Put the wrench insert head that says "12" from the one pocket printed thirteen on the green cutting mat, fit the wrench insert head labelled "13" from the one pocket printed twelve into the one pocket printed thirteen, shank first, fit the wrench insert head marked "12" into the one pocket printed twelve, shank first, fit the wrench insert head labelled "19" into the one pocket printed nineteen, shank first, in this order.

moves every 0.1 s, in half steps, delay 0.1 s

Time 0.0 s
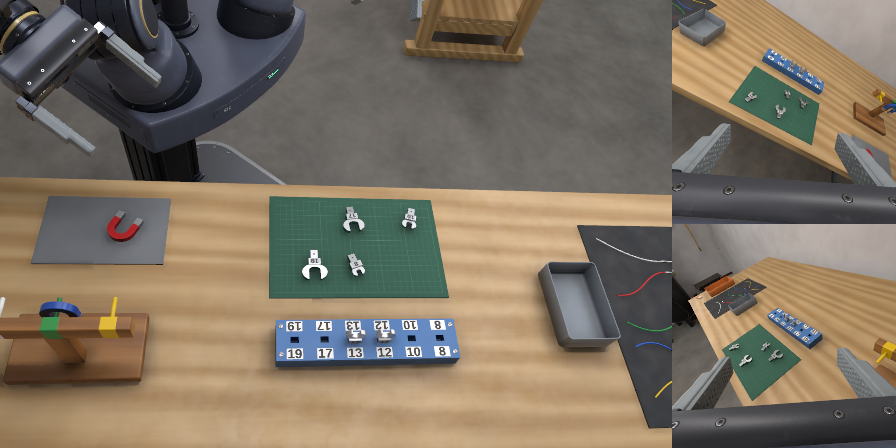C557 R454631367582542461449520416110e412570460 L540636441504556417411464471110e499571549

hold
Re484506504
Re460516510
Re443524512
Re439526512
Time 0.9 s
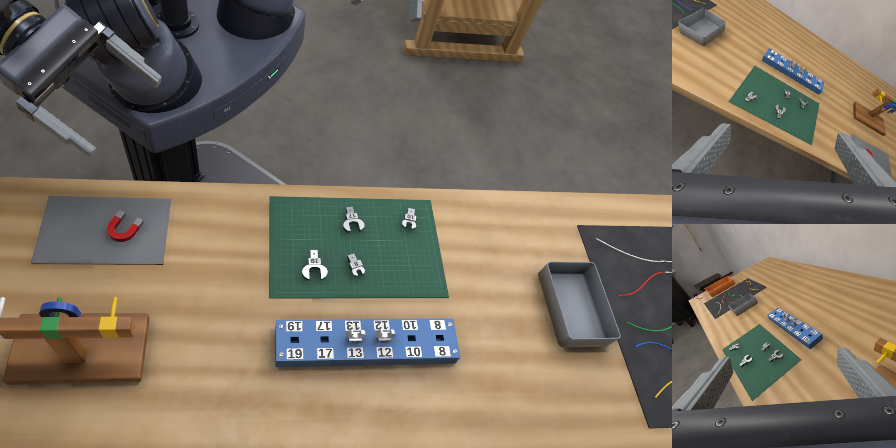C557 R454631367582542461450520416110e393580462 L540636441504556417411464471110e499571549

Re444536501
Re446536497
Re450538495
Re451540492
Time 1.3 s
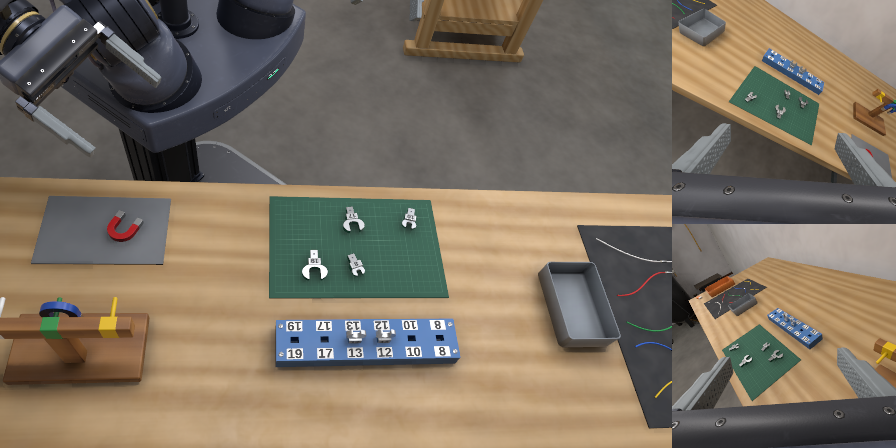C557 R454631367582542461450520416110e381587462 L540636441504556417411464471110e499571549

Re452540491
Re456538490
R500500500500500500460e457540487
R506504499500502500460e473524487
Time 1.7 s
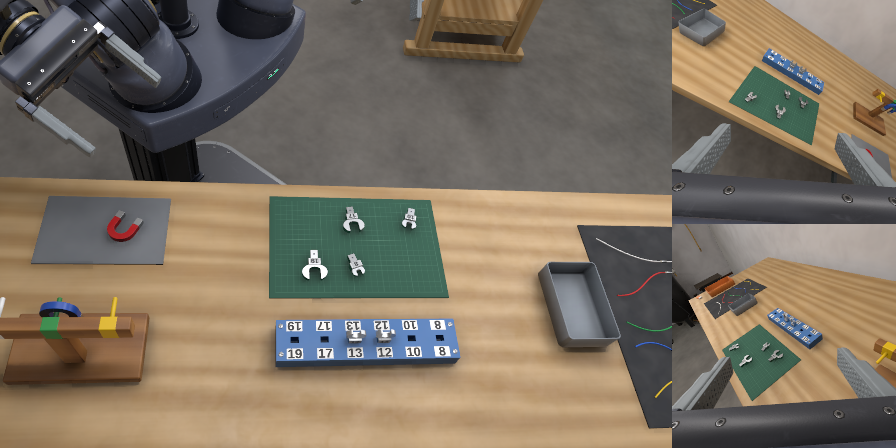C557 R454631367582542461450520416110e371596459 L540636441504556417411464471110e499571549

R517510493501506502460e495500487
R537522485500512504460e512476476
R558536476498520505460e522458456
R573546470498524505461
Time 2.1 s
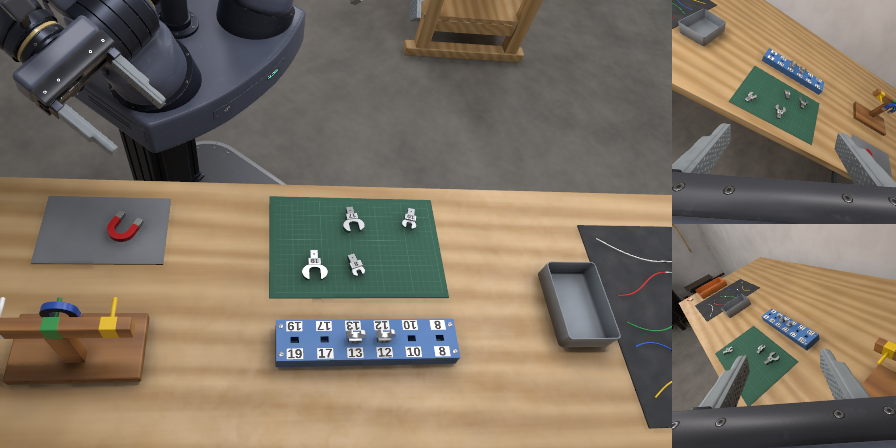C557 R461635364577544454442518420060e372592453 L540636441504556417411464471110e499571549

R583554465498528505500
R587556463499530507500
R589558464499532507500
R588558465499532507500
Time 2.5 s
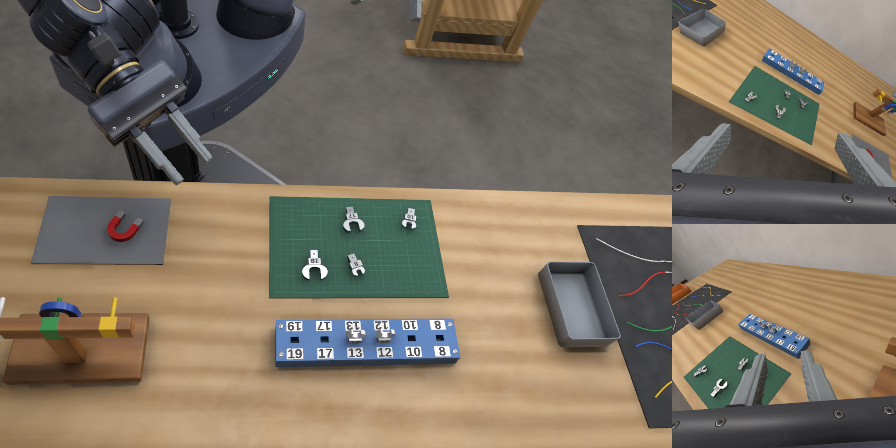C557 R479647356564547439426515434035e388576429 L540636441504556417411464471110e499571549

R588558465498532508500
R587556463497532506500
R588558465497532506500
R588558465498530505500
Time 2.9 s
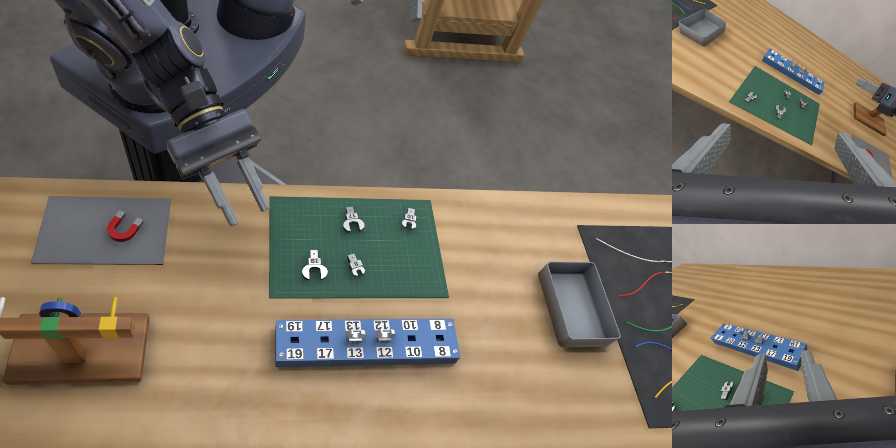C557 R498659348546549426412510453035e425568405 L540636441505556417411464471110e499571549

R588558465499530507500
R585556464499530507500
R588558465498530508500
R583558465497530506500
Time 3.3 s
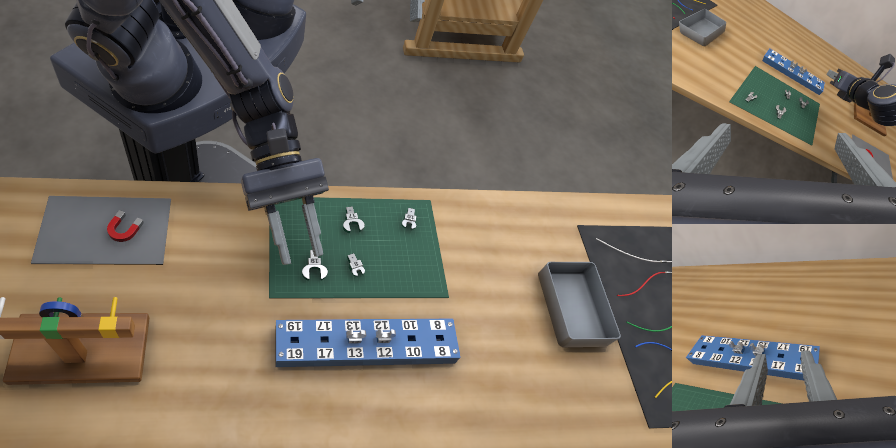C557 R516671340525550417404505473035e460576397 L541636441505556417411464471110e499571549

R579556465498528505500
R569556463500524504500
R554552462500520504500
R536544465499514503500
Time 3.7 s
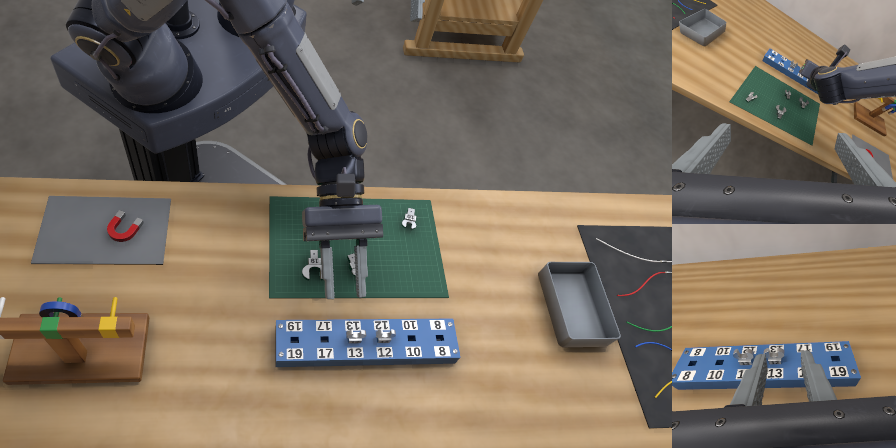C557 R531684332508550414400500492035e482591395 L541636441504556417411464471110e499571549

R518532474
R505516484
R498506492
hold
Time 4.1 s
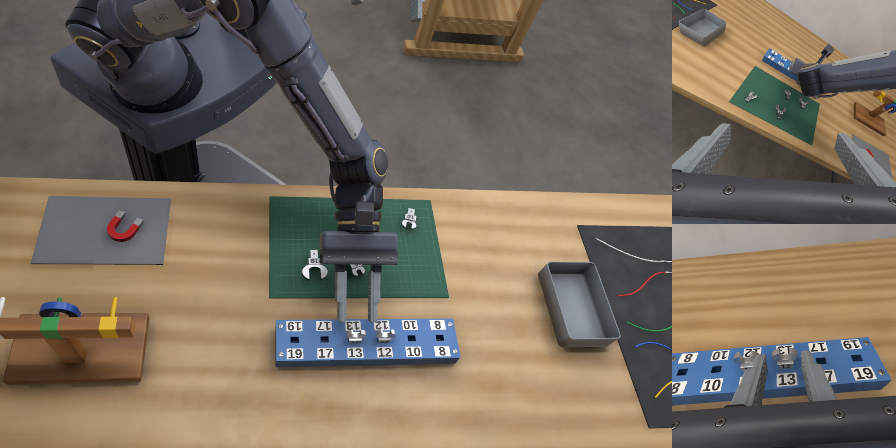C557 R534688328505550414400500494035e486596393 L540636441504556417411464471110e498571549

hold
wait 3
R498496501
hold
hold
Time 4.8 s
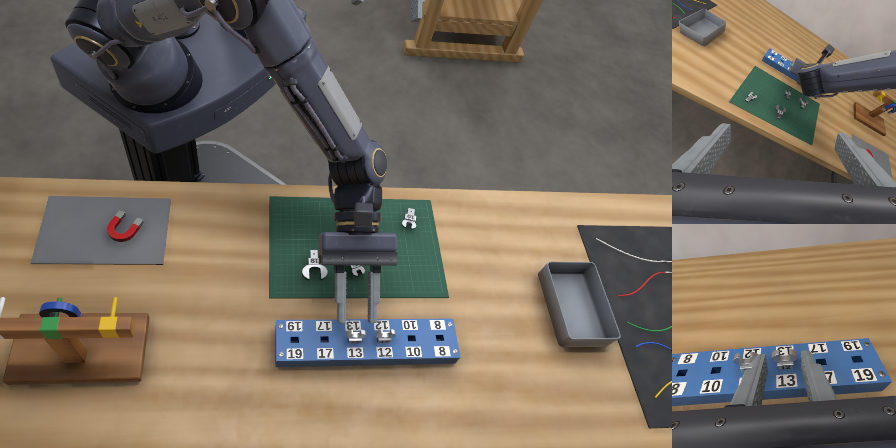C557 R534688328505550414400500494035e486596393 L541636441504556417411464471110e499571549

R498500501
R499508494
R499516485
R497520481502500499500
R499518485
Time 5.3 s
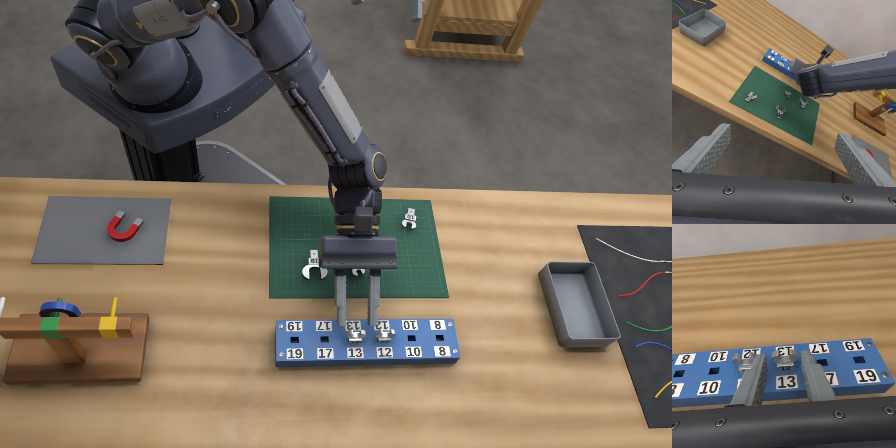C557 R534690326506550414400500494035e487598391 L541636441504556417411464471110e499571549

R498510492
hold
hold
R498498501500500500465
hold
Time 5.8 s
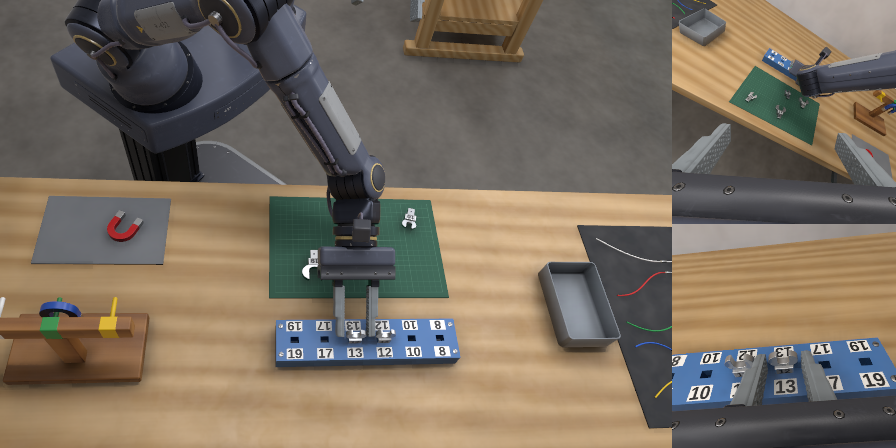C557 R534693325506551414400500494035e487599391 L541636441504556417411464471110e499571549

hold
hold
hold
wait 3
R500492500
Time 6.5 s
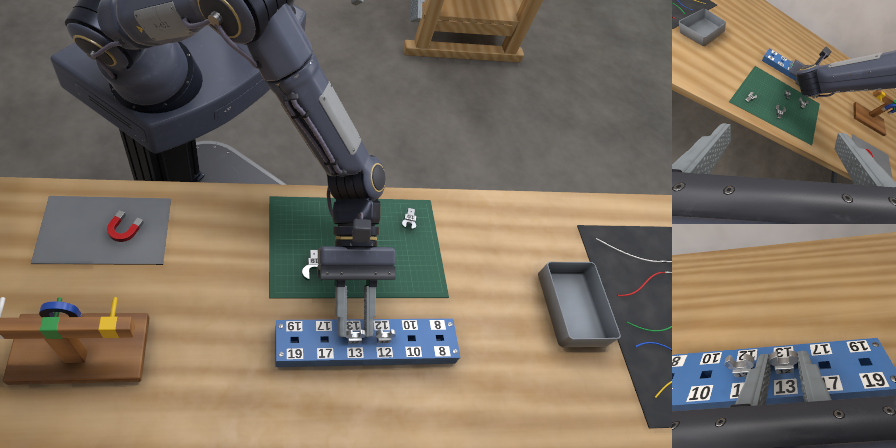C557 R534692325505551414400500494029e487599391 L541636441504556417411464471110e499571549

R500486500
R498476501
R498470501
R498470505504500500500
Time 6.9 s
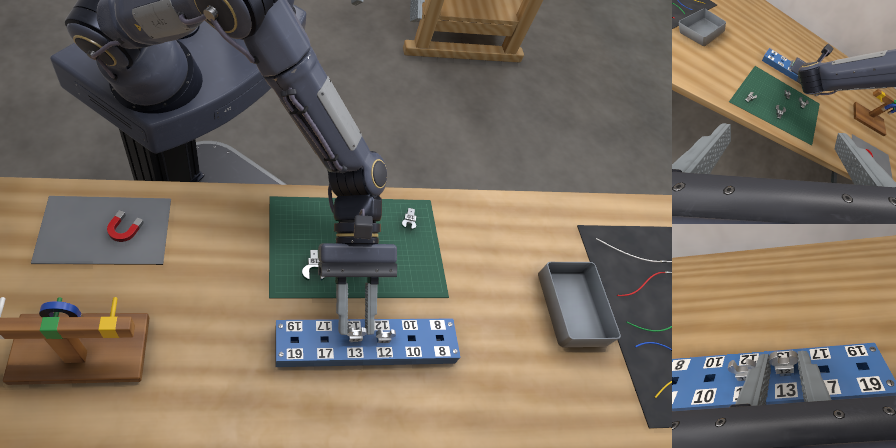C557 R534688325505551414400500494029e485596391 L541636441504556417411464471110e499571549

R495472512510500502500
R488478524521500500500
R483484536532500501500
R484494542538500503500
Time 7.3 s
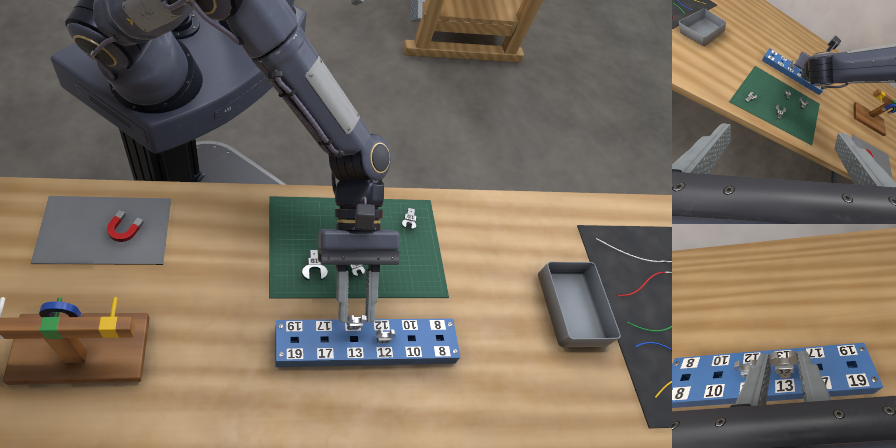C557 R532684330505563422400500494029e478590391 L541636441504556417411464471110e499571549

R485500544538500503500
R483504545539500502500
R482504543540500503500
R482506543540500503500
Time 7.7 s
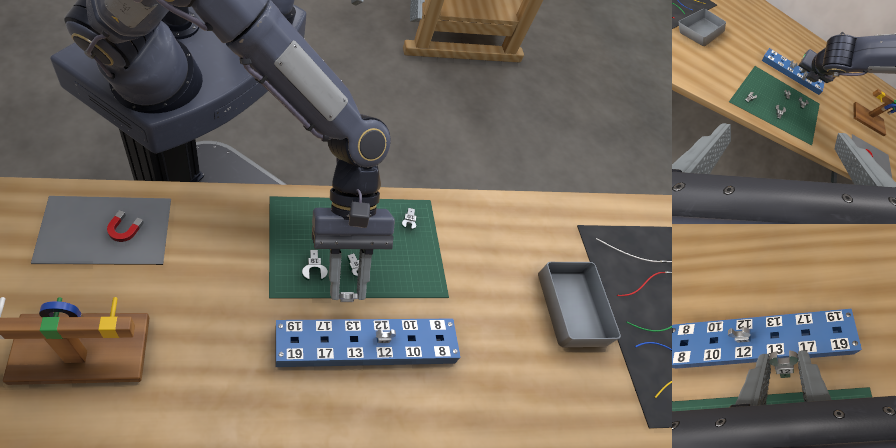C557 R529685339504582443400500494029e468586387 L540636441504556417411464471110e499571549

R483506545540500503500
R483506545539500502500
R483506545539500502500
R483506545539500502500
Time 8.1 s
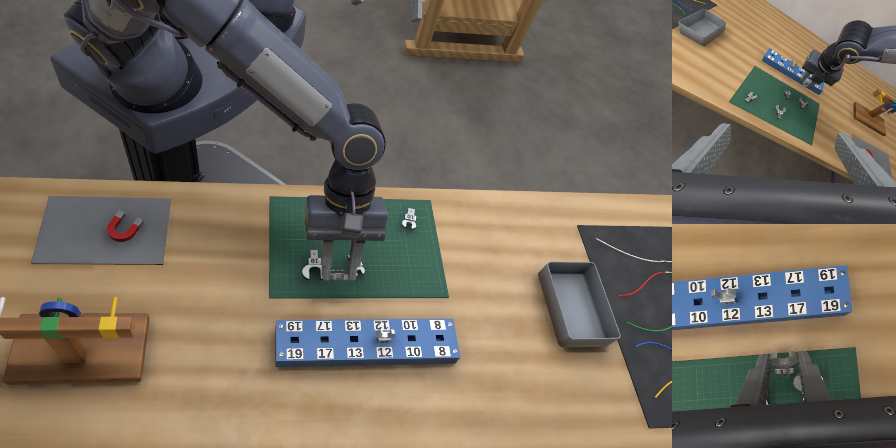C557 R526686348503595468400500494029e461587382 L540636441504556417411464471110e499571549

R483506545540500503500
R483506545539500504500
R483506545540500503500
R483506545539500502500
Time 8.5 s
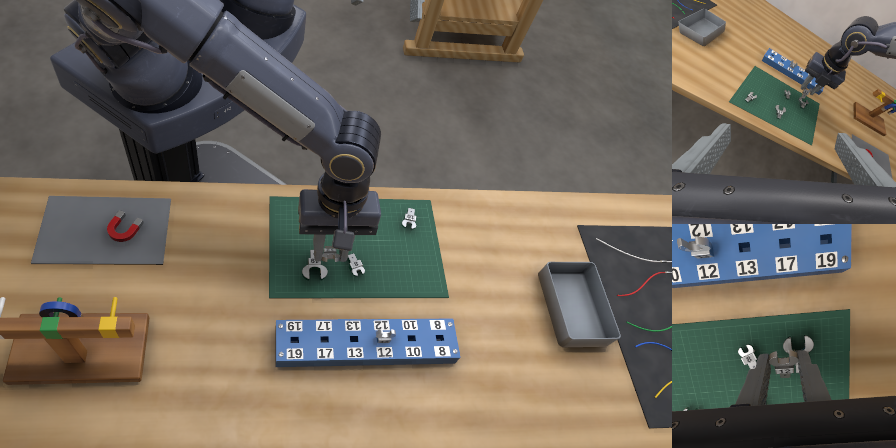C557 R523688358500600496400500494029e457590377 L540636441504556417411464471110e499571549

R482506546539500502500e480528463
R482506546539500502500e476540454
R483508545539500504500e475550450
R483510545539500504500e476560447
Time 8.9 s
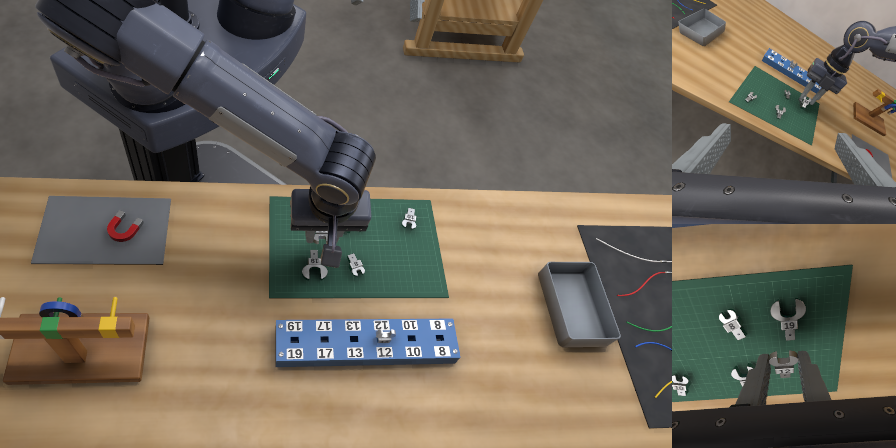C557 R520689367499597525400500494029e452597368 L540636441504556417411464471110e499571549

R484514542538500503500e477566449
R485528540535500502500e479570452
R488536533528500501500e488568461
R492536523517500502500e494556472
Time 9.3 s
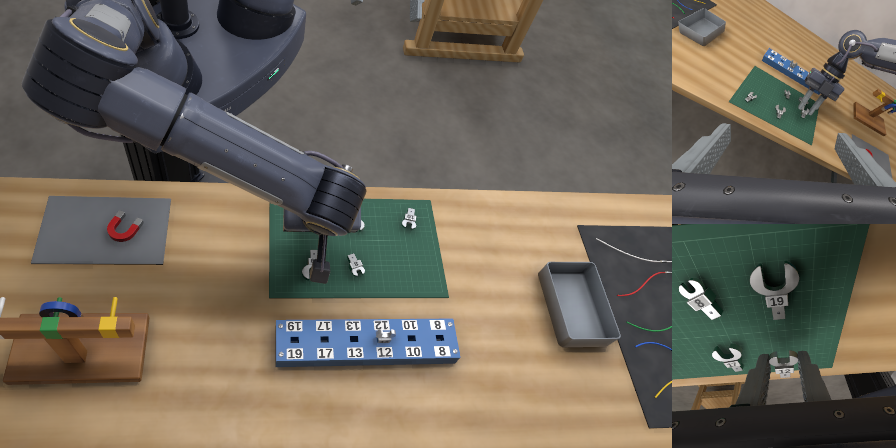C557 R517695375497588548400500493029e448611358 L540636441504556417411464471110e499571549

R496530509507500501500e498538483
R499516503e498518492
hold
hold
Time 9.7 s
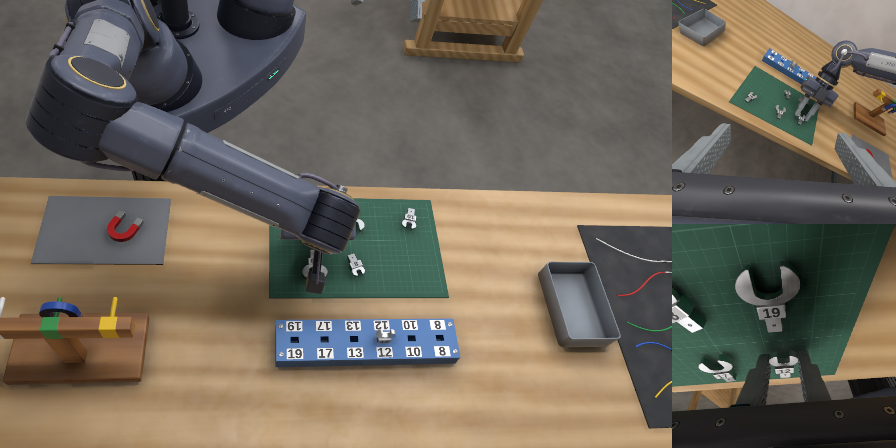C557 R517699376497586551400500493029e448616356 L540636441504556417411464471110e499571549

hold
R498502501
R500506500
R500506500502498499500
R500506500502498499515
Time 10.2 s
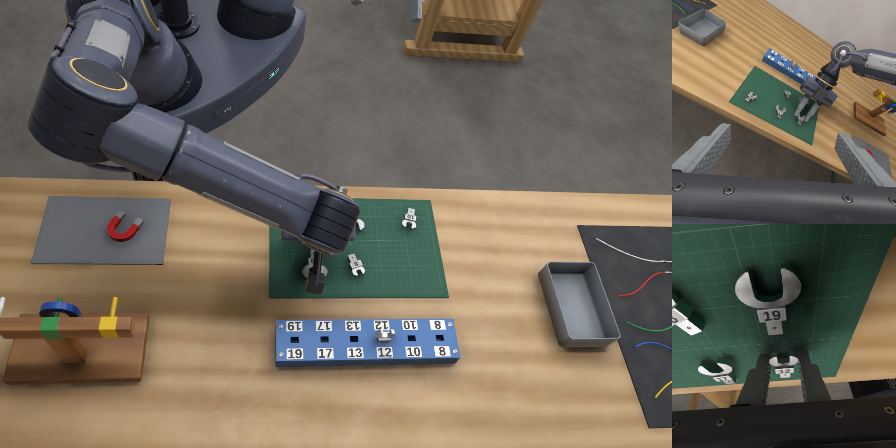C557 R517700376497586551400500493029e448617355 L540636441504556417411464471110e499571549

hold
hold
hold
hold
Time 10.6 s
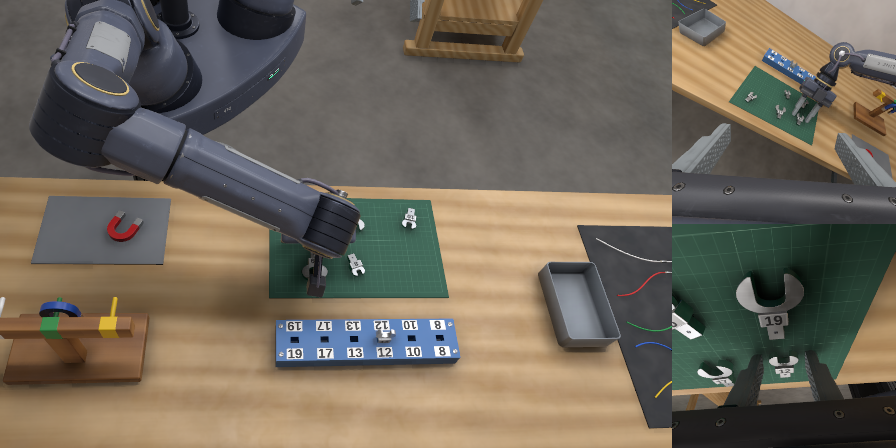C557 R517701376496586551400500493044e448617355 L540636441504556417411464471110e499571549

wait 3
R499486503e492502498
R498470501499498498500e486502496
R500454496495496496500e485488501
R504446486491492491500
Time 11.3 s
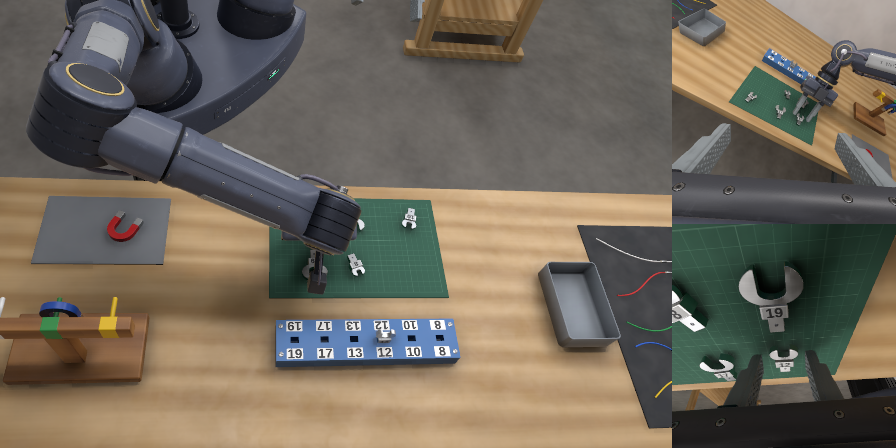C557 R517697376497586551400501492044e446617355 L540636441504556417411464471110e499571549

R509456479487484484500
R513472473482480478500
R514484470481478476500
R513488468479478477500
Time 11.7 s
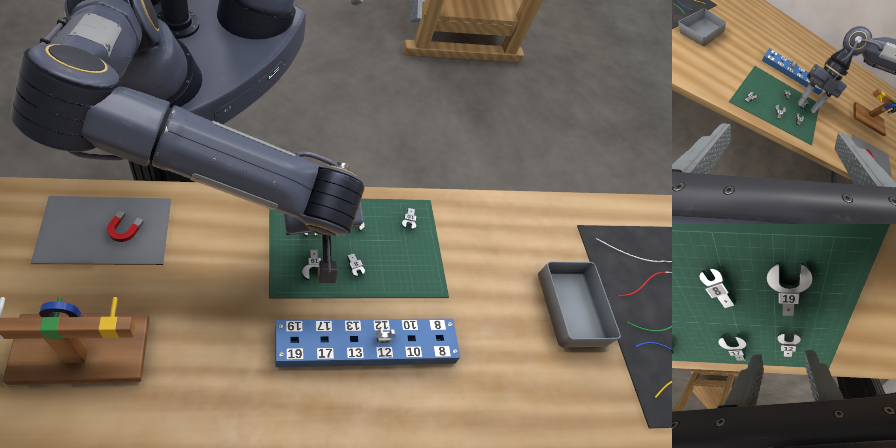C557 R519689371502591541403512479044e443612357 L540636441504556417411464471110e499571549

R512492467479478477500
R514494467478478476485
R514496467480478475500
R513496468480478475500
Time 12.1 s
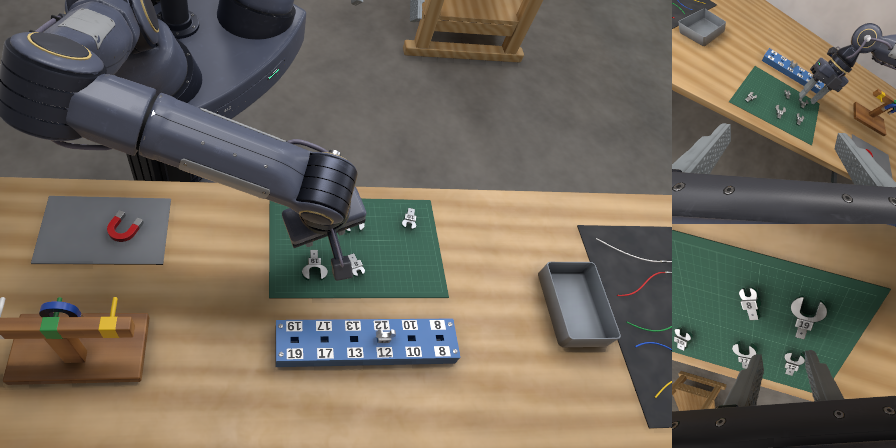C557 R522688364513595528411523461044e439610357 L540636441504556417411464471110e499571549

R513496468480478475500
R514496470479478477500
R514494470479478477500
R514494467478478476500
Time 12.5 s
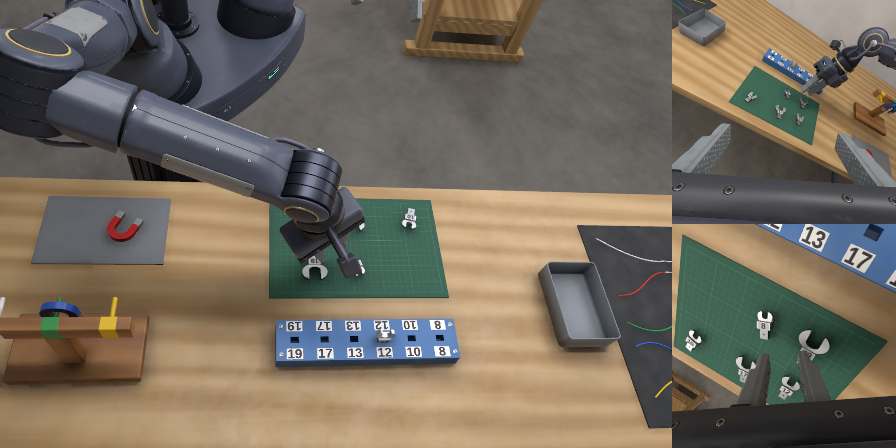C557 R525687357526595517424531443029e435610357 L540636441504556417411464471110e499571549

R513496468480478475500
R513496468481478476500
R513496468481478476500
R515494469478478476500
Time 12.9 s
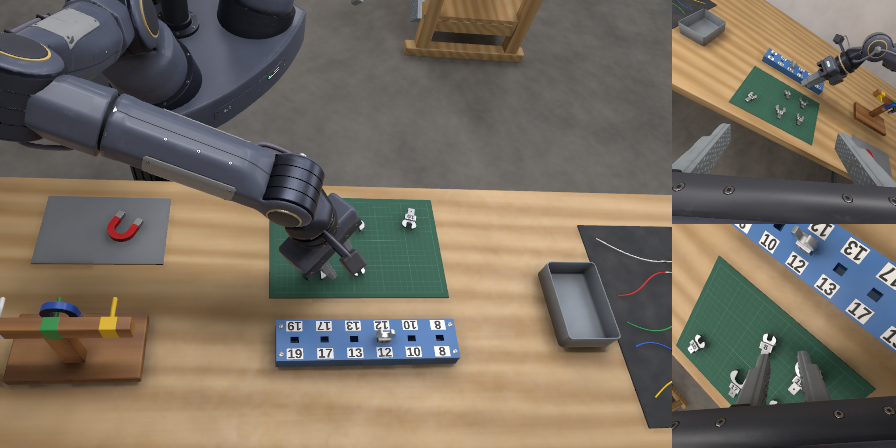C557 R528686349540591508440533427029e429612356 L540636441504556417411464471110e499571549

R514496470478478476500
R513494468480478475500
R513494468481478476500
R514496467480478475500
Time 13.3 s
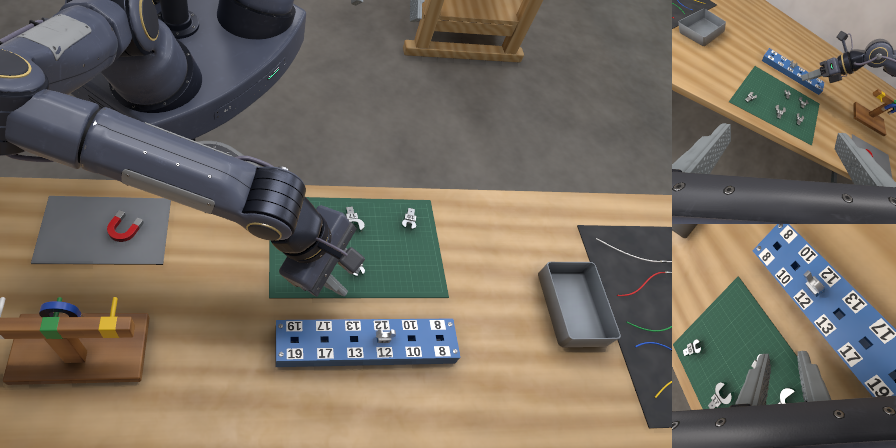C557 R531686343555583503459530414029e423618354 L540636441504556417411464471110e499571549

R515496469478478476500
R514496470478478476500
R515494469480478475500
R515496469481478476500
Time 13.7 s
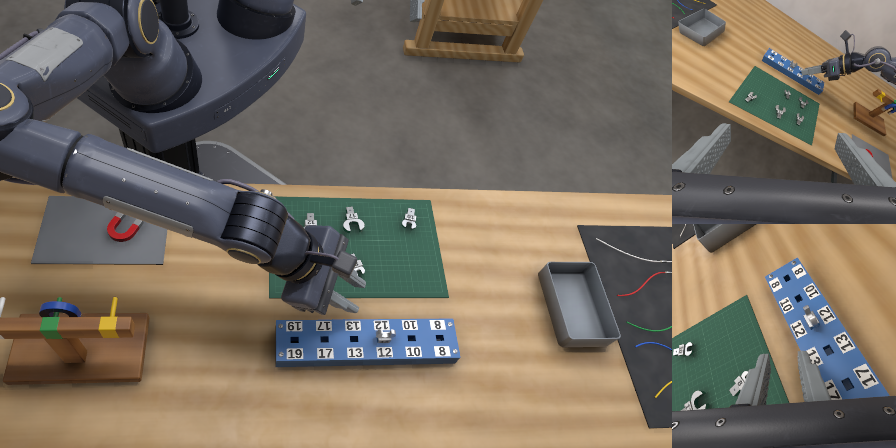C557 R534685336569573501479521405029e418629351 L540636441504556417411464471110e499571549

R515498469481478476500
R518502470480478475500
R525508471478478476500
R529514473479480477500
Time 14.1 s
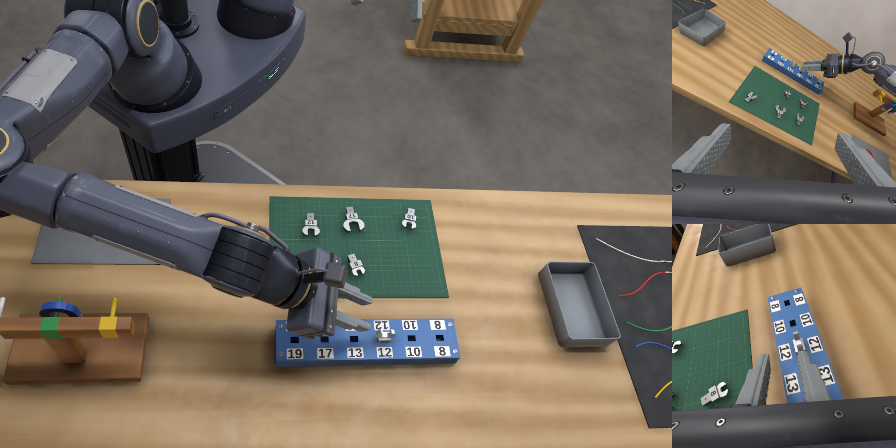C557 R538685329580560503497509400029e417646350 L540636441504556417411464471110e499571549

R528518485488488486500
R522520495494494494500
R513510502
hold
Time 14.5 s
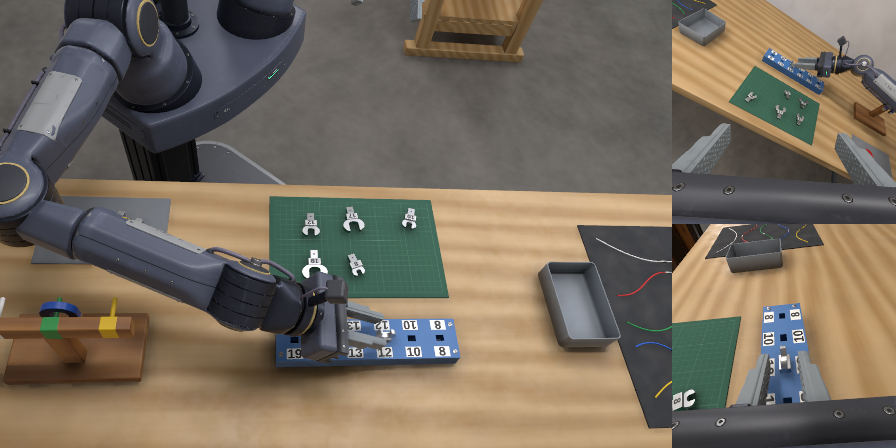C557 R544690325585553506506501400029e421655349 L540636441504556417411464471110e499571549

hold
hold
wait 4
R509506504
R516514505
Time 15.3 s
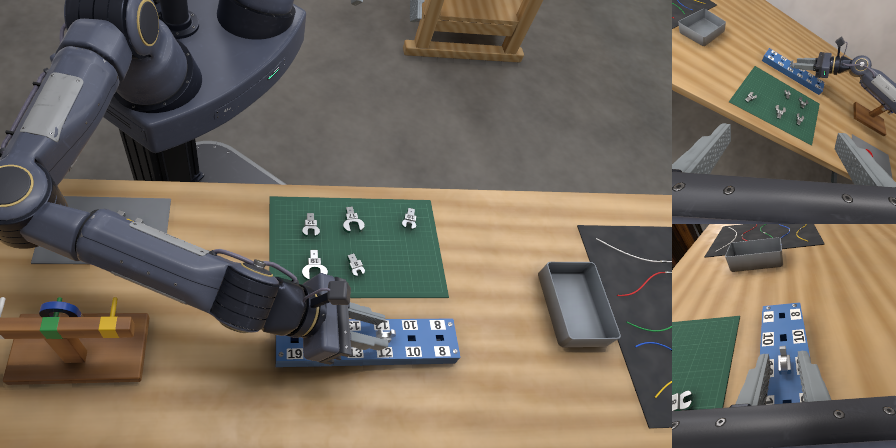C557 R544690326585553505506501400029e421656349 L540636441504556417411464471110e499571549

R518518504
R513516502
R508508502499500498500
R504502503
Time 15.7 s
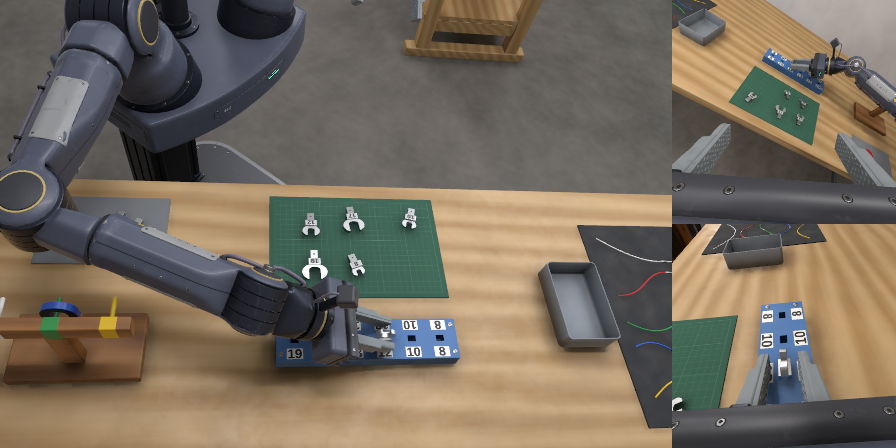C557 R547694326585553506506501400029e424658349 L540636441504556417411464471110e499571549

hold
R499498503500500500471
hold
hold
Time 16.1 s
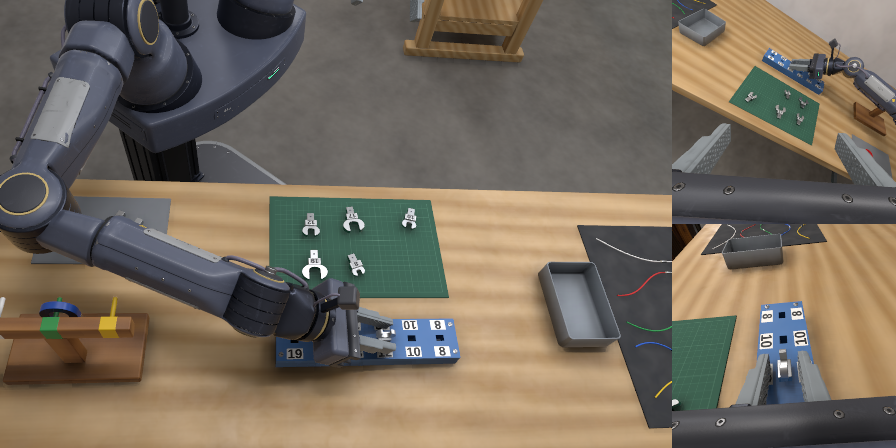C557 R548694326585553506506501400025e424658349 L540636441504556417411464471110e499571549

hold
hold
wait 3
R498490501
R498484501
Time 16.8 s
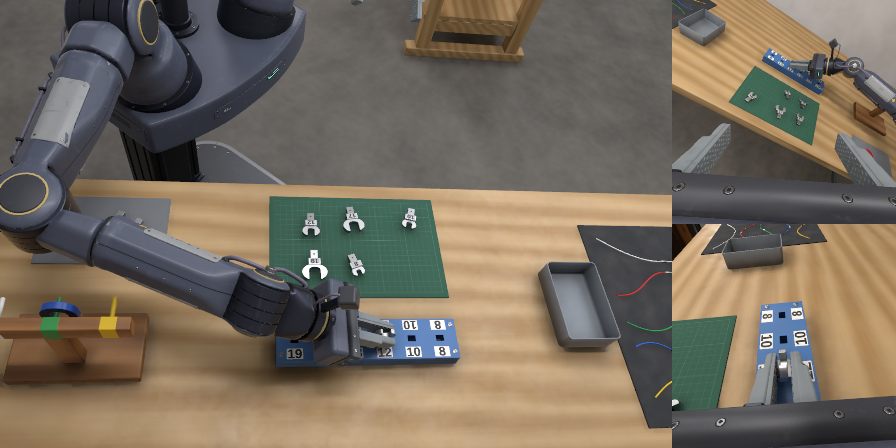C557 R548693326585553506506501400013e424658349 L540636441504556417411464471110e499571549

R499476503
R496470502
R489468501
R478474501
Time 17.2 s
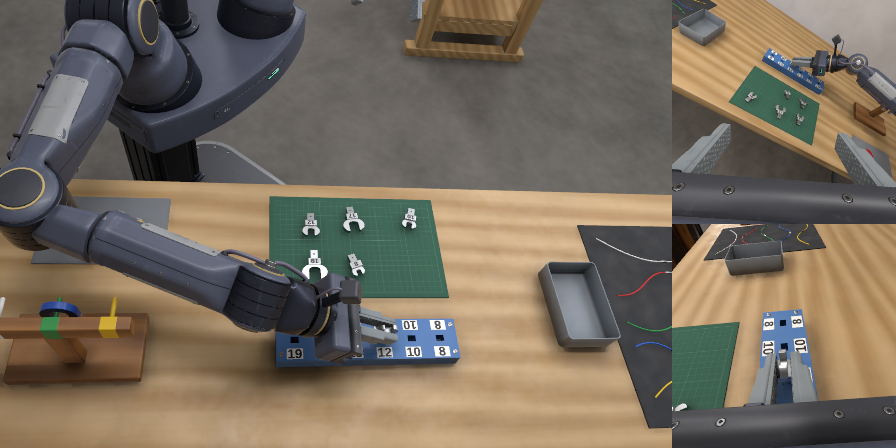C557 R547688326585553506506500400013e423655349 L540636441504556417411464471110e499571549

R461482498
R444492498
R453502498
R470508500
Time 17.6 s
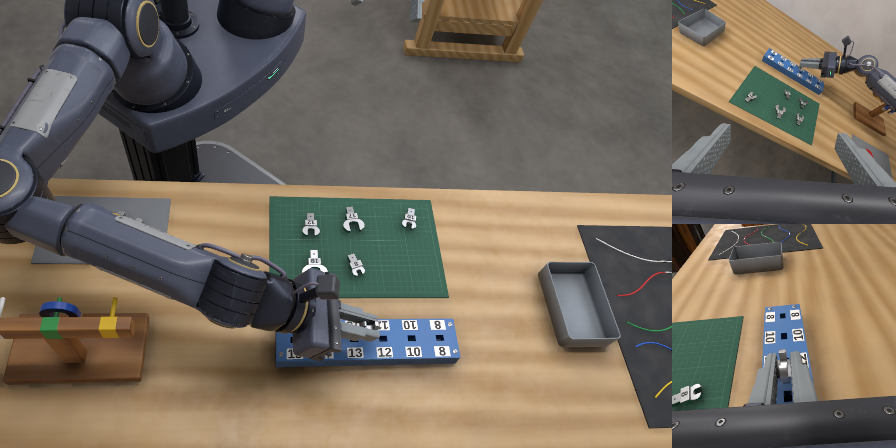C557 R537687325585553505506500400013e415654350 L540636441504556417411464471110e499571549

R488510504
R495510503
hold
hold
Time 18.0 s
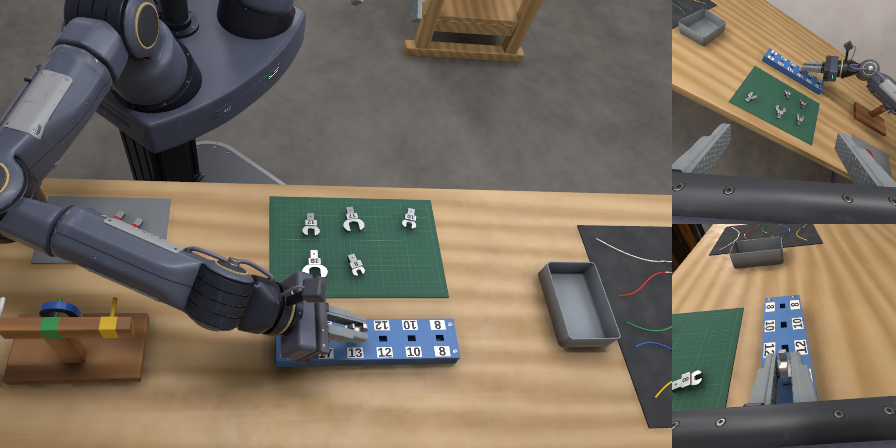C557 R536689325585553506506501400013e413656351 L540636441504556417411464471110e499571549

hold
R501500502
R503504501
R501506502
R499504503
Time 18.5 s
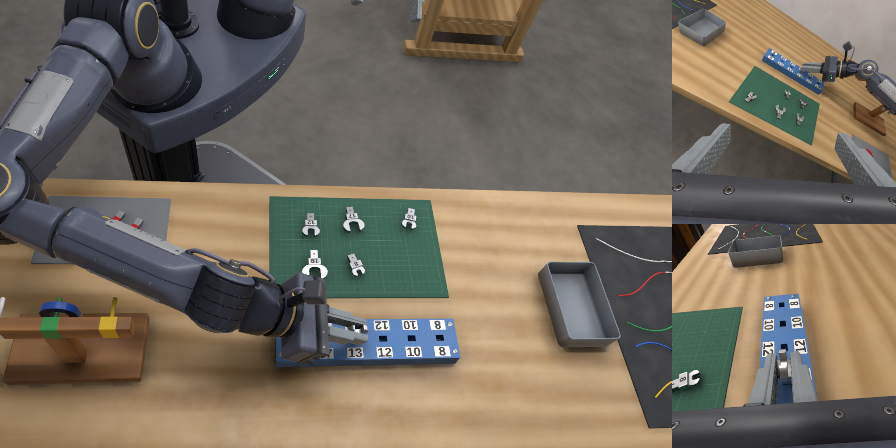C557 R536690325585553506506501400013e414656351 L540636441504556417411464471110e499571549

R499502503
R499504503
hold
hold
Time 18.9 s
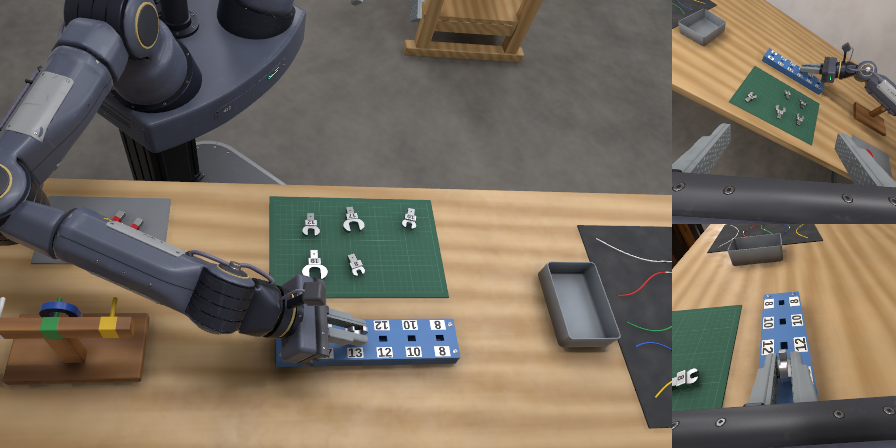C557 R536691325585553506506501400013e414657351 L540636441504556417411464471110e499571549

hold
R499504503
R498510501
R500514500
R501514502499500498515
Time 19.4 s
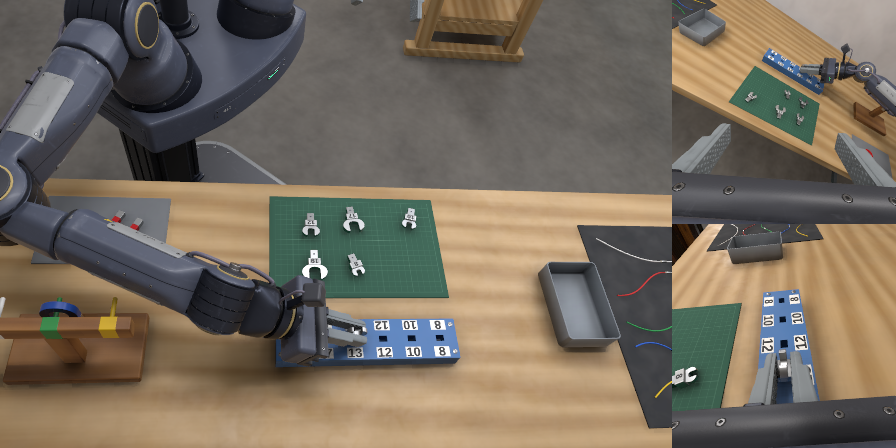C557 R536692325585553506506501400013e414658351 L540636441504556417411464471110e499571549

hold
hold
hold
hold
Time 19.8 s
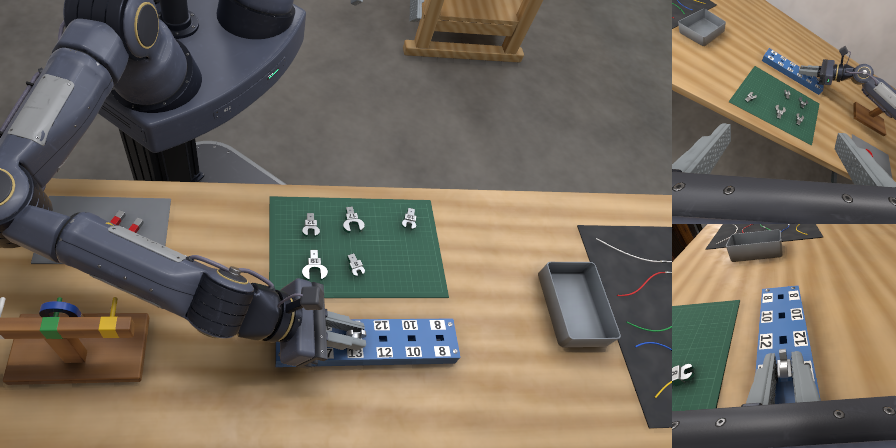C557 R536694325585552505506500400028e414659351 L540636441504556417411464471110e499571549

hold
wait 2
R499486503
R499470503501502502500
R498450508502504504500
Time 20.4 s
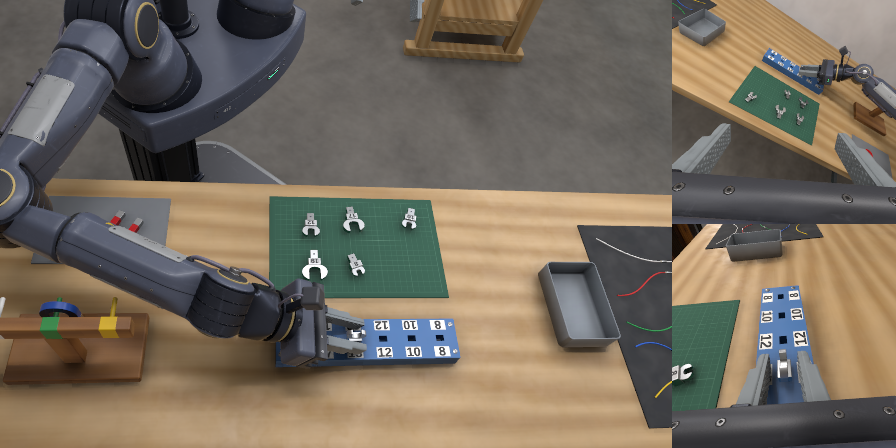C557 R536692325585552505506500400028e414657351 L540636441504556417411464471110e499571549

R495440516506506506500
R491454525512512514500
R488476533518520520500
R487490534519522524500
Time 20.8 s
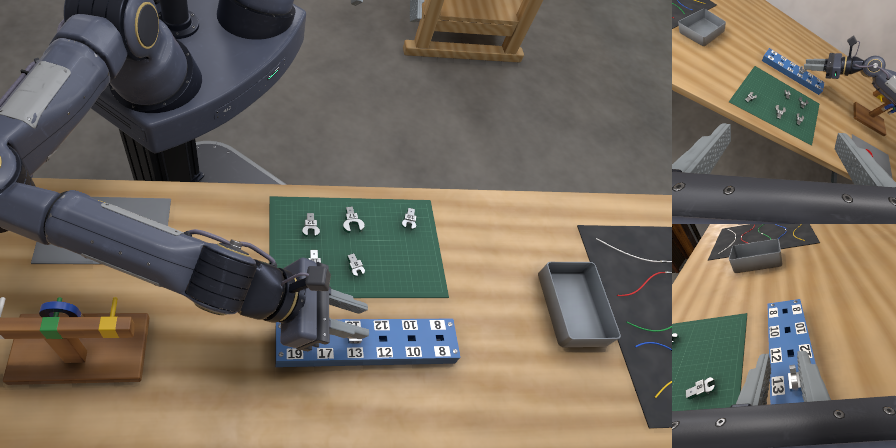C557 R535683329581558503499507400028e413642351 L540636441504556417411464471110e499571549

R485494535522524524500
R487500534522524524500 L499498503
R487502534521522523516
R488502536519522524500
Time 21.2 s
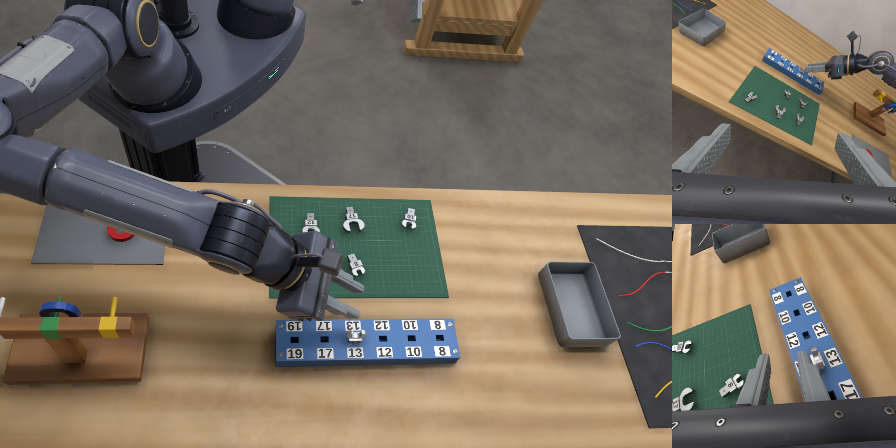C557 R533683336570571500479520404028e417625353 L540636441504556417411464471110e499571549

R485502535520522525500
R485502535522524524500
R485502535522524524500
R486502537520522525500
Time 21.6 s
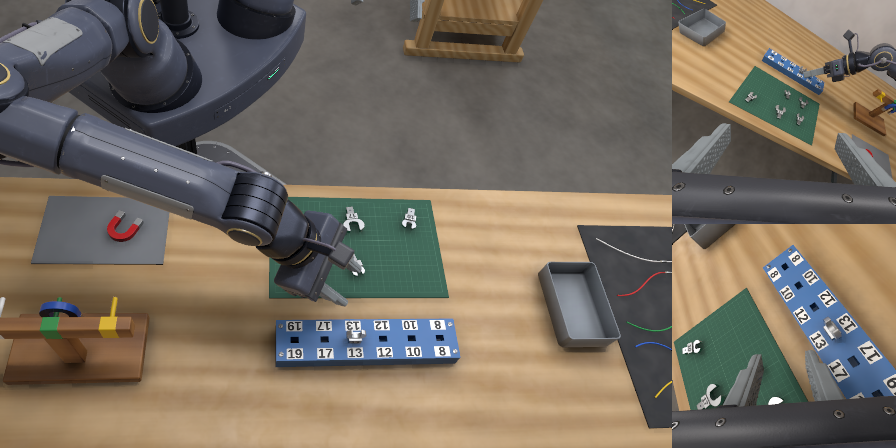C557 R530684343557582501460529413044e422615356 L540636441504556417411464471110e499571549

R487502534520522525500
R486504533522522524500
R487502534522522524500
R487502534519524524500
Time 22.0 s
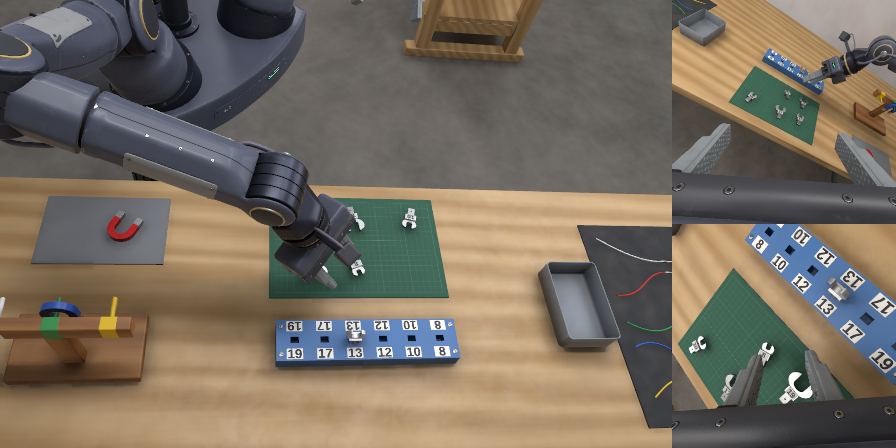C557 R527685350542591507441533427044e429610357 L540636441504556417411464471110e499571549

R487502534519524524500
R485504535522522524500
R485504535522522524500
R487502534519522524500
